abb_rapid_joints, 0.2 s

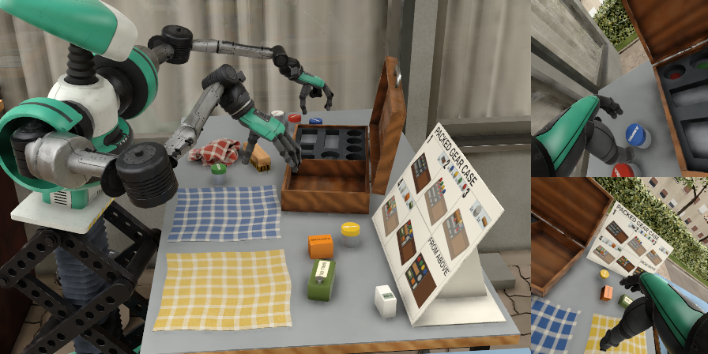R joints 100 26 -77 111 -120 97 -101, 483 7 1045, 0 0 -100, 100 0 0, 96, tips 15 -12 123, 21 106 124, 4 106 125, -13 107 122, -28 104 102. L joints -39 96 31 66 93 -36 10, 498 697 906, 6 4 -100, -89 -46 -8, 63, tips 14 -8 124, 24 -86 125, 6 -86 125, -10 -41 66, -21 -39 60. Torso joints 235. Base. Camera 756 -1311 1702, -19 87 -46, 98 20 -3
T_ROB_R: MoveAbsJ [99.8,26.4,-77.4,110.8,-120.5,96.7,-101.0], vmax, fine, tool0;
T_ROB_R: g_MoveTo 96.0;
T_ROB_R: Set_thumb [14.9,-12.0,123.1];
T_ROB_R: Set_index [21.1,105.6,124.2];
T_ROB_R: Set_middle [3.9,106.3,125.3];
T_ROB_R: Set_ring [-12.5,106.7,121.6];
T_ROB_R: Set_little [-28.2,104.3,102.2];
T_ROB_L: MoveAbsJ [-39.1,95.7,30.6,66.2,93.2,-35.6,10.0], vmax, fine, tool0;
T_ROB_L: g_MoveTo 62.9;
T_ROB_L: Set_thumb [14.5,-7.8,124.3];
T_ROB_L: Set_index [23.6,-85.6,125.1];
T_ROB_L: Set_middle [6.0,-85.8,125.2];
T_ROB_L: Set_ring [-9.7,-40.6,65.7];
T_ROB_L: Set_little [-21.0,-38.8,59.9];
Set_torso [234.7];
Set_base [0.0,0.0,0.0];

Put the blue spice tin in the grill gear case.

T_ROB_R: MoveAbsJ [99.9,26.4,-77.3,110.8,-120.4,96.8,-101.0], vmax, fine, tool0;
T_ROB_L: MoveAbsJ [-42.6,96.7,29.2,66.3,94.7,-31.1,11.6], vmax, fine, tool0;
T_ROB_L: g_MoveTo 57.5;
T_ROB_L: Set_thumb [15.5,-10.8,124.3];
T_ROB_L: Set_index [23.6,-83.1,125.1];
T_ROB_L: Set_middle [6.0,-84.9,125.2];
T_ROB_L: Set_little [-21.0,-38.8,58.9];
